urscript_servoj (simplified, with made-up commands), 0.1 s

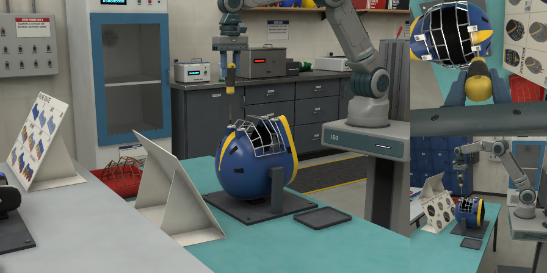R joints 9 29 -16 74 8 78 -102, 593 -189 1201, 1 0 -100, 97 -23 1, 31. Torso joints 595. Base. Camera 1641 933 1331, -63 -75 -22, -77 64 -1
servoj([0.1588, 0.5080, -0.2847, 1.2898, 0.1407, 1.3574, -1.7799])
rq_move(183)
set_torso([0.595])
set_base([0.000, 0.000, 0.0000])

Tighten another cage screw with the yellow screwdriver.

servoj([0.1371, 0.5163, -0.3173, 1.3032, 0.1585, 1.3417, -1.6792])
rq_move(205)
set_base([0.000, 0.000, -0.0001])
